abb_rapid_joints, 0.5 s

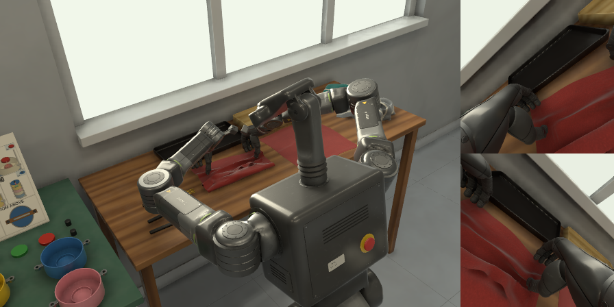R joints 119 45 -116 97 -115 53 -115, 628 -219 22, 1 0 -100, 100 0 1, 40, tips 15 19 124, 21 74 126, 4 74 126, -13 75 122, -28 77 110. L joints 99 10 -87 75 51 -76 68, 657 -20 22, 1 0 -100, -100 1 -1, 43, tips 14 -18 124, 21 -76 125, 4 -76 125, -13 -76 122, -28 -78 109. Torso joints 147. Base. Camera -510 584 937, 71 -44 -55, -56 -83 -6
T_ROB_R: MoveAbsJ [119.3,44.6,-116.1,97.4,-114.9,53.2,-115.1], vmax, fine, tool0;
T_ROB_R: g_MoveTo 39.8;
T_ROB_R: Set_thumb [15.3,19.3,124.2];
T_ROB_R: Set_index [20.9,74.0,125.6];
T_ROB_R: Set_middle [4.2,74.1,125.6];
T_ROB_R: Set_ring [-12.7,74.9,121.8];
T_ROB_R: Set_little [-27.6,76.8,109.5];
T_ROB_L: MoveAbsJ [98.5,10.1,-86.5,74.6,50.6,-75.5,68.2], vmax, fine, tool0;
T_ROB_L: g_MoveTo 42.8;
T_ROB_L: Set_thumb [14.5,-18.1,124.0];
T_ROB_L: Set_index [21.0,-75.7,125.2];
T_ROB_L: Set_middle [3.9,-76.0,125.3];
T_ROB_L: Set_ring [-12.7,-76.2,121.8];
T_ROB_L: Set_little [-27.9,-78.4,109.3];
Set_torso [147.3];
Set_base [0.0,0.0,0.0];

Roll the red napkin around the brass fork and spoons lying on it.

T_ROB_R: MoveAbsJ [118.7,44.3,-116.1,97.3,-115.4,52.9,-114.7], vmax, fine, tool0;
T_ROB_R: g_MoveTo 39.7;
T_ROB_R: Set_thumb [15.2,19.8,124.2];
T_ROB_R: Set_index [20.9,73.9,125.6];
T_ROB_R: Set_middle [4.2,74.1,125.7];
T_ROB_R: Set_ring [-12.7,74.5,121.8];
T_ROB_R: Set_little [-27.6,76.6,109.5];
T_ROB_L: MoveAbsJ [98.2,10.0,-86.6,74.2,50.4,-75.1,68.0], vmax, fine, tool0;
T_ROB_L: g_MoveTo 42.6;
T_ROB_L: Set_thumb [14.7,-18.6,124.0];
T_ROB_L: Set_index [21.0,-75.8,125.1];
T_ROB_L: Set_middle [3.9,-76.1,125.2];
T_ROB_L: Set_ring [-12.6,-76.4,121.8];
T_ROB_L: Set_little [-27.9,-78.8,109.3];
Set_base [0.2,0.1,0.0];
